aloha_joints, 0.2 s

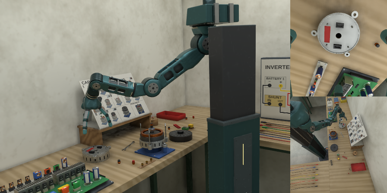R joints -74 50 59 -35 -88 -123, 295 539 168, 0 0 -100, -98 -22 0, 148, tips 0 -85 153, 73 42 152, -73 42 153. Torso joints 755. Base. Camera -1051 967 552, 86 -47 -18, -49 -87 -6
[-1.299, 0.875, 1.024, -0.603, -1.531, -2.151, 1.00, 0.000, -0.085, 0.153, 0.073, 0.042, 0.152, -0.073, 0.042, 0.153, 0.755, 0.000, 0.000, 0.000]

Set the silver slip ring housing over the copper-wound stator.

[-1.299, 0.882, 1.039, -0.603, -1.548, -2.163, 1.00, 0.000, -0.085, 0.152, 0.073, 0.042, 0.152, -0.073, 0.042, 0.153, 0.729, 0.000, 0.000, 0.001]
